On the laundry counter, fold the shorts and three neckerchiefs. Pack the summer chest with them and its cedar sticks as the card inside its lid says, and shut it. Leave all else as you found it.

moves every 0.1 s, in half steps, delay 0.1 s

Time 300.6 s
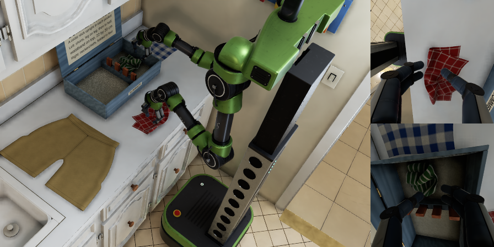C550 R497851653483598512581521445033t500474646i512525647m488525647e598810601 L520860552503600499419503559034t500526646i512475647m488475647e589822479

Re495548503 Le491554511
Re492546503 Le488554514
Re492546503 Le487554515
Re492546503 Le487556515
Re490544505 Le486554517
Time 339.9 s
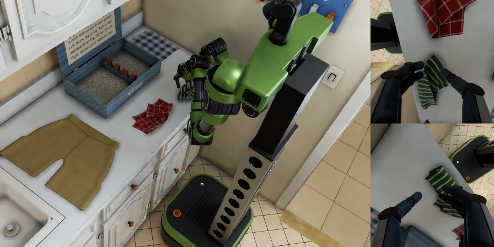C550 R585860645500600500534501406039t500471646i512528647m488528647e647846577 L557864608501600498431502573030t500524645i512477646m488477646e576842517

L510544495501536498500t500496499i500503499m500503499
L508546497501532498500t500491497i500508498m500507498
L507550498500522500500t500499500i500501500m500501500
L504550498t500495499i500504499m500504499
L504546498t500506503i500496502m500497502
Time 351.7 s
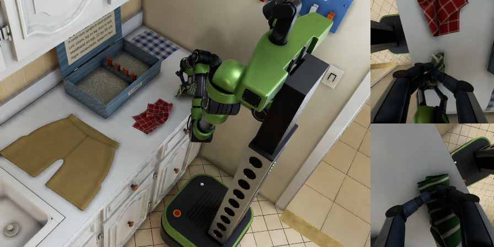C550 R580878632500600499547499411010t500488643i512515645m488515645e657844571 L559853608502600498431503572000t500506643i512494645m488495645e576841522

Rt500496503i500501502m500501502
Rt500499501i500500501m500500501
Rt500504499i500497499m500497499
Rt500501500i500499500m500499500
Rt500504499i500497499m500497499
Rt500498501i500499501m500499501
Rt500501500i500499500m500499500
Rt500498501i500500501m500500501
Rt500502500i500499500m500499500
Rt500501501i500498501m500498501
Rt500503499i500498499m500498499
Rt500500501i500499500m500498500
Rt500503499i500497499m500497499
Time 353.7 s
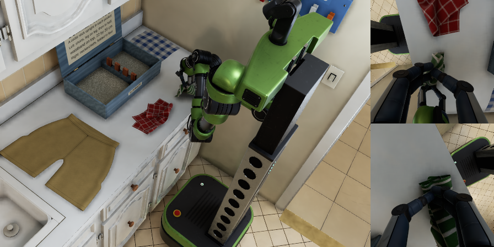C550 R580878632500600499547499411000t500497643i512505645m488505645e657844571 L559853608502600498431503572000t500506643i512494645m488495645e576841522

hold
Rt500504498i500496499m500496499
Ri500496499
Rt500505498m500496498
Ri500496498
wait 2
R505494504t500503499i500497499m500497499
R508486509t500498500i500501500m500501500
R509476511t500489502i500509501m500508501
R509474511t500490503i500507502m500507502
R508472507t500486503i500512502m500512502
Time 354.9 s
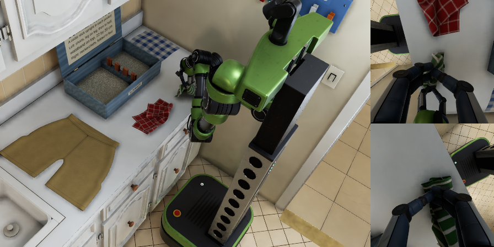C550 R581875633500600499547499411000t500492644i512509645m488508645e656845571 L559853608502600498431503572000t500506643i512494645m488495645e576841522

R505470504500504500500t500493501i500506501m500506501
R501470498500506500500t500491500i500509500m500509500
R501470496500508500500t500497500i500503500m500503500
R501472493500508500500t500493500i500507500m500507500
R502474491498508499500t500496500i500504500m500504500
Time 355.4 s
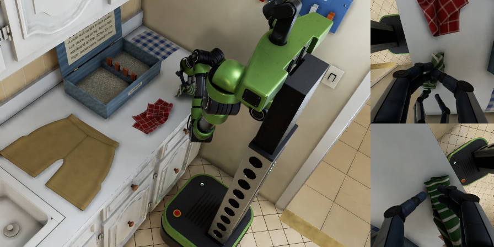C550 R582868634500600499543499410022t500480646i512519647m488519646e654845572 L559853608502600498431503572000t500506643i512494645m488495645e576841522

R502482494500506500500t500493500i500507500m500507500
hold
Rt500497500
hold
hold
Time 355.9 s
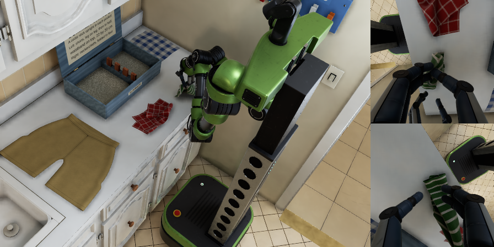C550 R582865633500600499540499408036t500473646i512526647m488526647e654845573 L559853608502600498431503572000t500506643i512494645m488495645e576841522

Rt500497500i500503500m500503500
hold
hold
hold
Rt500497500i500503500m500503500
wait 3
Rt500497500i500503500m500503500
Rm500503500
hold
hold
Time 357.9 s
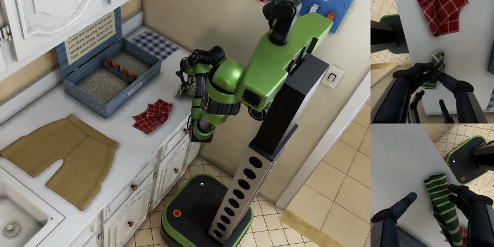C550 R582865633500600499540499409063t500459646i512539647m488539647e654845573 L559853608502600498431503572000t500506643i512494645m488495645e576841522

Rt500497500i500504500m500503500
Rm500503500
Ri500503500m500503500
hold
Rt500497500i500503500m500504500
hold
hold
Rm500501500
Rt500497500i500503500m500503500
Ri500503500
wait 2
Rt500497500i500504500m500503500
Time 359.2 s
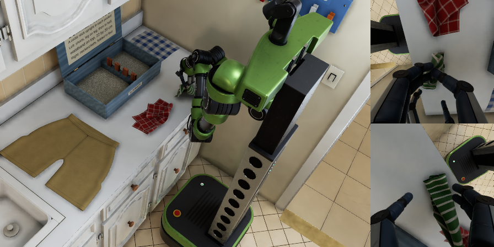C550 R582865633500600499540499409083t500450646i512550647m488549647e654845573 L559853608502600498431503572000t500506643i512494645m488495645e576841522

Rt500497500m500503500
Ri500503500
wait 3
R494504492500498500500i500499500 L500502497504500495500
R489508485500496500500i500500499 L500502497509498489500
R486514477500492500500t500503500i500497500m500497500 L498502496517496483500
R484520473500490500500t500502500i500498500m500498500 L498500496523496477500
R484528473500488500500t500504500i500497500m500497500 L498502496525496474500
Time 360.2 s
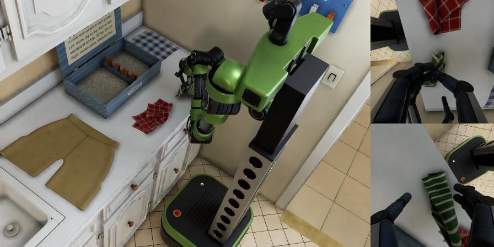C550 R580866631500600499543499410081t500450646i512549646m488549647e655845573 L559853608508600505430503571000t500506643i512494645m488495645e575842518

R486532477500488500500t500501500i500499500m500499500 L498502496527496473500
R490536481500488500500 L498502496523496477500
R493540483500490500500t500499500 L498502496517496483500
R498536487500492500500 L500500497511498491500
R501530490500494500500
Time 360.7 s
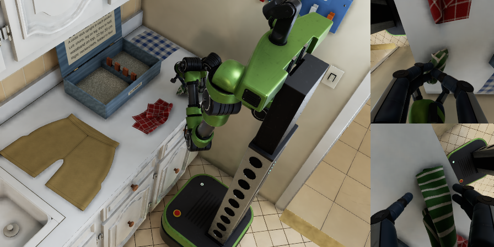C550 R577873626501600499551499414078t500452646i512548646m488548647e658844572 L558853608525595521429503570000t500506643i512494645m488495645e574844511

R505520491
R509512489
R515506486
R519502482
R523500480
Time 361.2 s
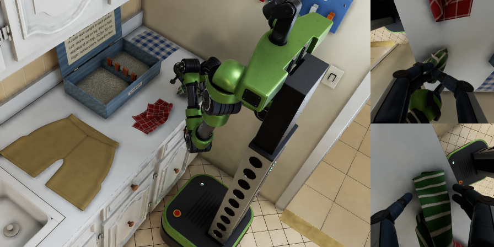C550 R579877624501600499552499415079t500451646i512548646m488548647e662843570 L558853608525594523428503570000t500506643i512494645m488495645e574844510

R523496483
R523490486
R521482489
R521480489
R519480490
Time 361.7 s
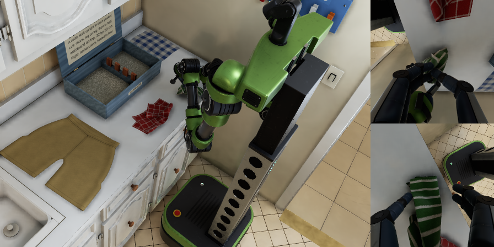C550 R584874621501600499552499415079t500451646i512548646m488548647e667842568 L559853608525594522428503570000t500506643i512494645m488495645e574844510

R521480492
R522480493
R524482491
R522484493
R519488493
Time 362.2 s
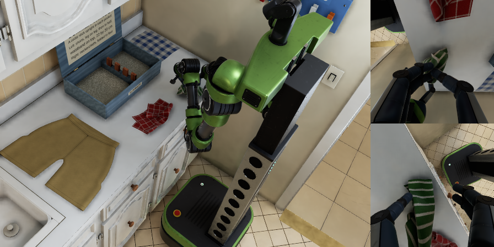C550 R589870619501600499552499415079t500451646i512548646m488548647e670841566 L559853608525594523428503570000t500506643i512494645m488495645e574844510

R515490495
hold
hold
R503502500
hold
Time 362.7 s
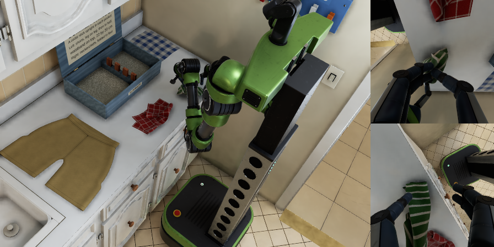C550 R591868619501600499552499415079t500451646i512548646m488548647e671840565 L559853608525594522428503570000t500506643i512494645m488495645e574844510

hold
R502496504500502500500i500499500
R505490510500504500500t500504500i500496500m500497500
R508482521502508501500t500503500i500497500
R510478528502512501500 L500500500
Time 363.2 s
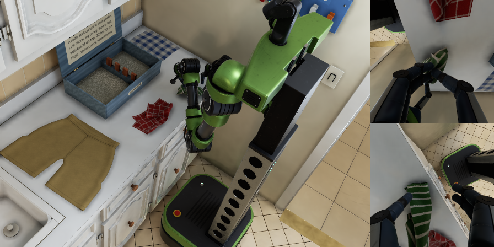C550 R592866620500600499550499414074t500454646i512545646m488546647e670841564 L559853608525594523428503570000t500506643i512494645m488495645e574844510

R511476533502514501500t500506500i500494500m500494500 L500490503497500503500
R508476536502514501500t500505500i500495500m500495500 L499478507495500509500
R507478535503514500500m500495500 L498458511490498515500
R505482537501514498500t500503500i500497500 L497446516487498518500
R504486535501512498500t500503500i500497500m500497500 L495436517489496519500
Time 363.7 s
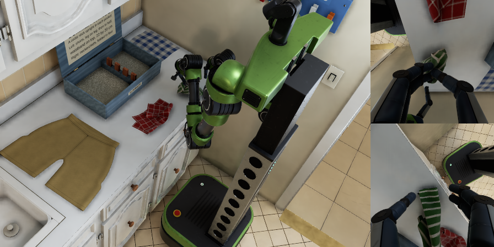C550 R593861628500600500541500409064t500459646i512540646m488540647e663843565 L558847610518597518428501569000t500506643i512494645m488495645e573842518

R502490537502512501500 L493434520491496519500
R501492535504512501500t500507499i500495500m500495500 L489436522495496517500
R498492536504510501500t500505500i500495500m500495500 L482438524497496516500
R495494536504510501500t500501500i500499500m500499500 L478442526501496514500
R494494537504510501500t500503500i500497500m500497500 L472444529502496515500
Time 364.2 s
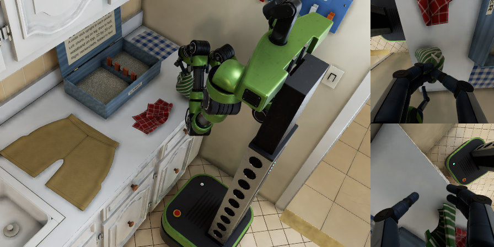C550 R593859636499600502533502406053t500465645i512535646m488535647e657844568 L554833615505599515426494567000t500506643i512494645m488495645e573837532

R493496539504510501500i500497500m500497500 L471448530502496515500
R490496539504510501500i500498500m500498500 L467450532502496515500
R489496540504510501500t500507499i500495499m500495499 L465452533500496516500
R487496539504510501500t500505500i500495500m500495500 L464456535497496516500
R486498541504508501500m500495500 L461458538493496517500
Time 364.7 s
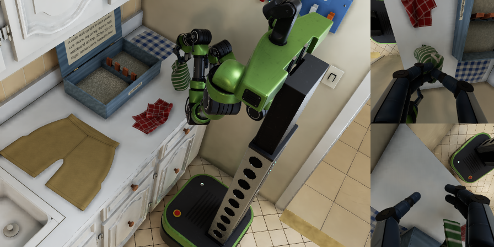C550 R591858645498600505526505404042t500471645i512531646m488531646e650845573 L547821622493599515425485565000t500505643i512494645m488495645e571830542

R483500541504508501500t500502501i500496501m500496501 L459462538487496518500
R485500535504508501500t500502500i500499500m500499500 L456468541481498518500
R488500526503506500500t500506499i500496499m500496499 L456472541480498517500
R492500515t500502500i500498500m500498500 L461478535480500514500
Rt500499500 L470484525482500511500
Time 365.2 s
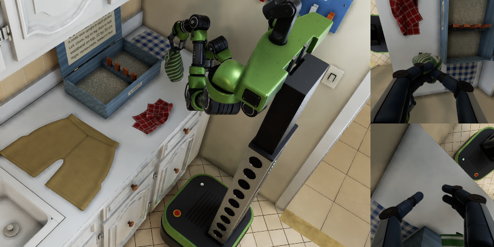C550 R588857653498600507521507402033t500476645i512526646m488526646e645846578 L537814631481598501426485566000t500505643i512494645m488495645e569820555

L482492514
L492496503495500503500
hold
hold
hold
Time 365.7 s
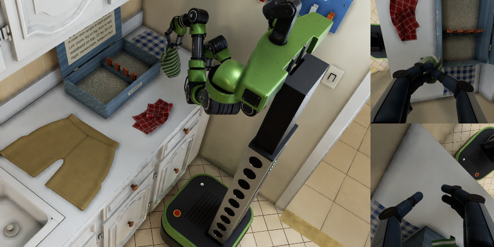C550 R588857653499600507521507402036t500473645i512526647m488526647e645846579 L534813633478598496427487566000t500505643i512494645m488495645e569817558

hold
hold
R501500496
hold
hold
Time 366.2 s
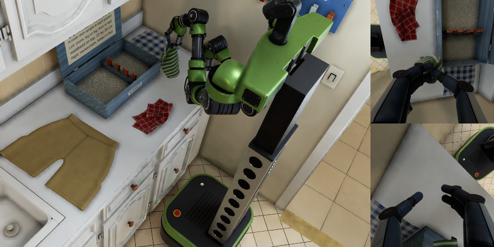C550 R588857653499600507521507402036t500473645i512526647m488526647e645846579 L534813633478598496427486566000t500505643i512494645m488495645e569817558

hold
hold
hold
hold
hold
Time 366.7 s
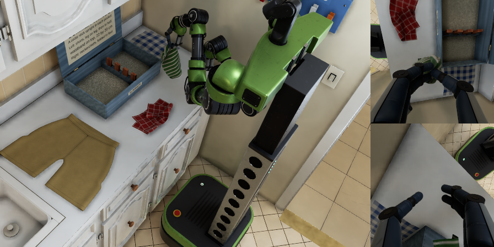C550 R588857653499600507521507402036t500473645i512526647m488526647e645846579 L534813633478598496427486566000t500505643i512494645m488495645e569817558

hold
hold
hold
hold
hold
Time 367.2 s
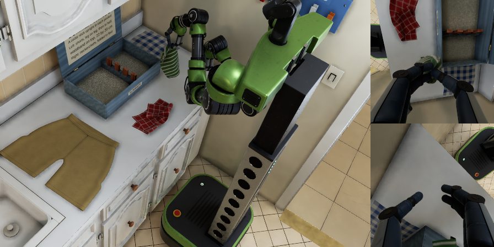C550 R588857653499600507521507402036t500473645i512526647m488526647e645846579 L534813633478598496427486566000t500505643i512494645m488495645e569817558

hold
hold
hold
L492506506
L481514513501500498500
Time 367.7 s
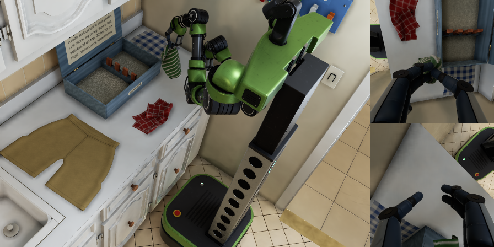C550 R588857653499600507521507402036t500473645i512526647m488526647e645846579 L534813633478598496427486567000t500505643i512494645m488495645e569817558

L471522517504500498500
L470530519505500497500
L478536513505500497500
L490540505505502497500
L505546494505502497500
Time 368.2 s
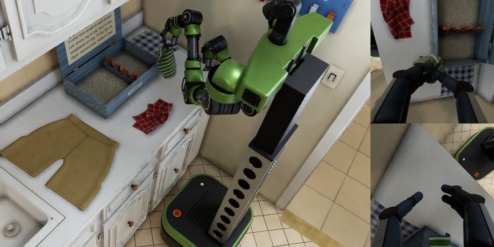C550 R588857653499600507521507402036t500473645i512526647m488526647e645846579 L529820637480598499426486566000t500505643i512494645m488495645e566818557

L516548485505502497500
L524548479505500497500
L528548477
L530546475504500498500
L531544474504502498500
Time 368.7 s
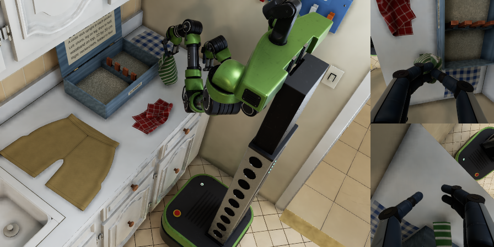C550 R588857653499600507521507402036t500473645i512526647m488526647e645846579 L533830633482598502427485566000t500505643i512494645m488495645e568825549

L531540474
L532540472504500498500
L532540472504500498500
L534540471504500498500
L534538471
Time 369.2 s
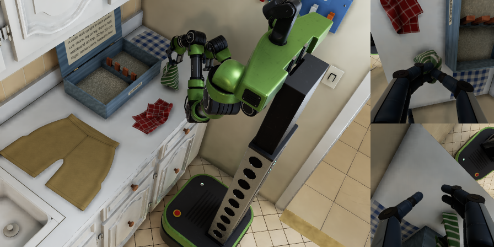C550 R588857653499600507521507402036t500473645i512526647m488526647e645846579 L540839628484598505427484566000t500505643i512494645m488495645e572832540

L534538471503500500500
L532540472504500501500
L532540472506500500500
L531540474506502500500
L529540473506502500500
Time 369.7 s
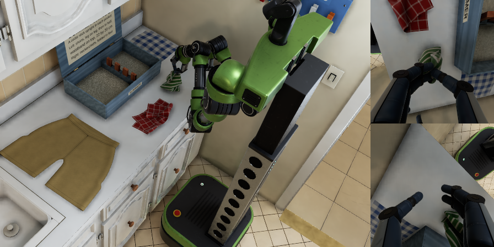C550 R588857653499600507521507402036t500473645i512526647m488526647e645846579 L547847622484598509427482566000t500505643i512494645m488495645e575837530

L529542473506502502500
L531542471506500502500
L532542472506500502500
L532540472506500500500
L531540474506500500500
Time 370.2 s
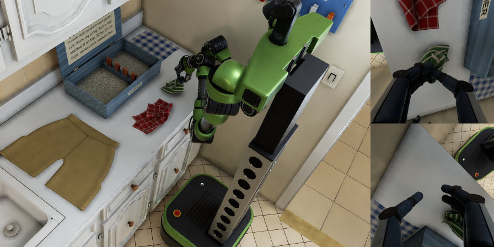C550 R588857653499600507521507402036t500473645i512526647m488526647e645846579 L554856617482598513428478566000t500505643i512494645m488495645e578842519

L529540473504500501500
L532540472506502502500
L532540472
L532540472505500504500
L532540472
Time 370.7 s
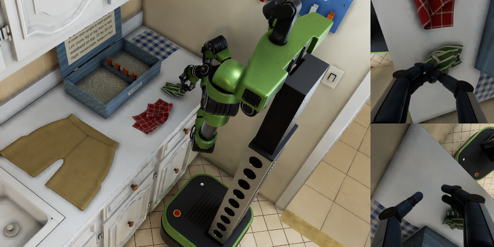C550 R588857653499600507521507402036t500473645i512526647m488526647e645846579 L561864611481597517428475565000t500505643i512494645m488495645e579844509

L534540471505500504500
L532538472
L534538471505500504500
L532536472
L528532477503500503500
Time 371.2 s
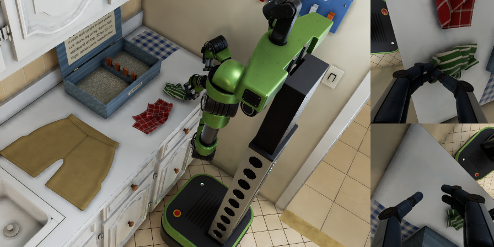C550 R588857653499600507521507402036t500473645i512526647m488526647e645846579 L568872605478596520429471564000t500505643i512494645m488495645e579846500

L523526483
L514516491502500501500
hold
hold
L500502497
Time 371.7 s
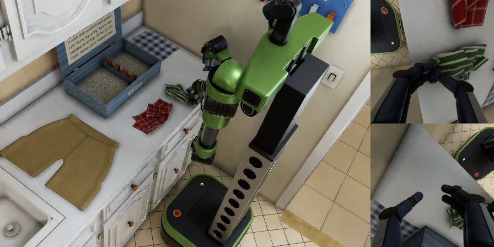C550 R588857653499600507521507402036t500473645i512526647m488526647e645846579 L571876603477595520429469564000t500505643i512494645m488495645e579846498

hold
R498502499
R490504494
R477508490
R459512483497500500500
R445516478496500499500
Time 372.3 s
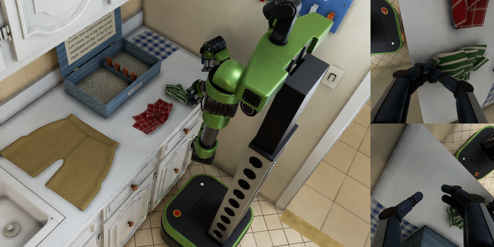C550 R584858651499600507521507402036t500473645i512526647m488526647e644846579 L571876603477595520429469564000t500505643i512494645m488495645e579846498

R436518473493498499500
R432518472
R432518472494498500500
R432518472494498500500
R433518473493498499500
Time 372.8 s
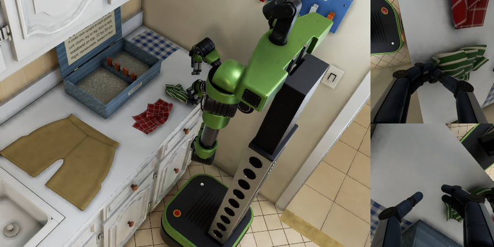C550 R569862646499600502522502402036t500473645i512526647m488526647e637846584 L571876603477595520429469564000t500505643i512494645m488495645e579846498

R433518473493496499500
R443514477
R458510482497498500500
R477506490
R490504494
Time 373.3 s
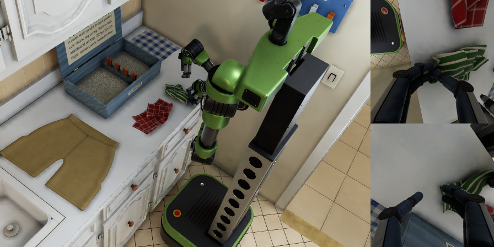C550 R558865641500600499524499403036t500473645i512526647m488526647e631845587 L571876603477595520429470564000t500505643i512494645m488495645e579846498

hold
hold
hold
R500500500500504500500 L498494496500498497500
R501500498500508500500 L495486493500498494500
R501502498500514500500 L491476489501496490500
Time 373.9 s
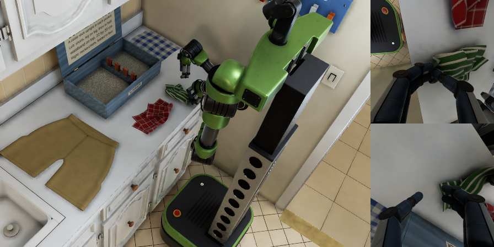C550 R558865641500600499522499402036t500473645i512526647m488526647e630845587 L570875603479596520428471563000t500505643i512494645m488495645e579846498

R500502497500518500500t500501500i500499500m500499500 L485468487499494486500
R500502497500522500500 L482462484499492483500
R500500497500524500500 L481460486499492483500
R500502497500524500500 L481462486499492483500
R500500497500522500500 L479462487499490483500
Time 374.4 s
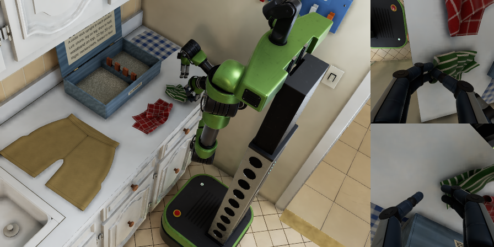C550 R557865641500600499506499400034t500474645i512525647m488525647e629845588 L567867600489598519422480560000t500505643i512494645m488495645e579846498

R500502497500522500500 L478464486500490484500
R500500497500522500500 L478464489500490484500
R500502497500524500500 L476464487501490487500
R500500497500522500500 L475462489501488487500
R500502497500522500500 L474464490502488486500
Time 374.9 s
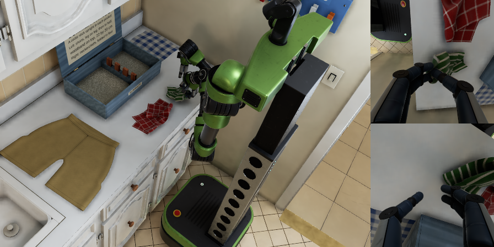C550 R557865640499600499489499401034t500474645i512525647m488525647e626844589 L562858597499598519416489553000t500505643i512494645m488495645e578845501

R500502497500522500500 L473466492500488484500
R500502497500520500500 L477472493501490487500
R498500499500514500500 L481478494499494492500
R498500499500508500500 L491488495
L497494497500498497500
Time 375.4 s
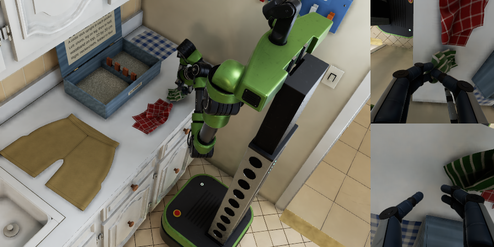C550 R557865640499600499476499403034t500474645i512525647m488525647e624844589 L557852596506598520412496548000t500505643i512494645m488495645e577845505

hold
hold
hold
hold
hold
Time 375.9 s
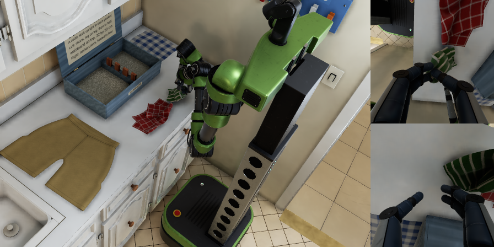C550 R557865640499600499476499403034t500474645i512525647m488525647e624844589 L557852596507598520412497547000t500505643i512494645m488495645e576845505

hold
hold
R507502495500494500500 L501502498503502500500
R512502489500484500500 L501502498504504498500
R519504485500474500500 L500502497505506497500
R521504482500466500500m500499500 L500502497507506495500
